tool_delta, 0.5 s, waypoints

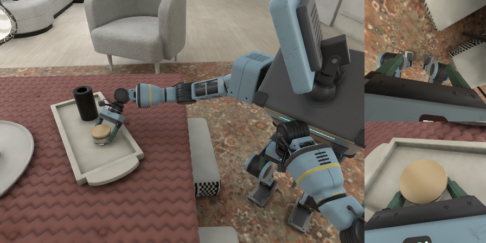R -373 744 845, -40 63 -66, -86 -1 51, 90. L 340 676 558, 4 100 5, -76 0 65, 110. Camera 781, 0 61 79, 100 0 0

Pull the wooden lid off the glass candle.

R535500471500500500490
